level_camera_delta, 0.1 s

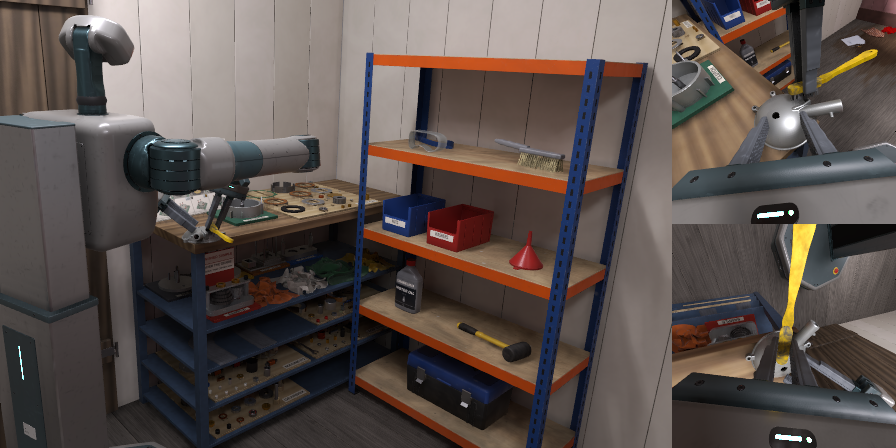R -390 551 1825, -36 93 -5, -82 -34 -47, 21. L -467 565 1864, 75 65 11, 14 0 -99, 58. Base. Camera 1470, 1 28 96, 100 -4 0

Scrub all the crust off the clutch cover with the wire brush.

R508488502502499500479 L497488499496496505499 B500500500
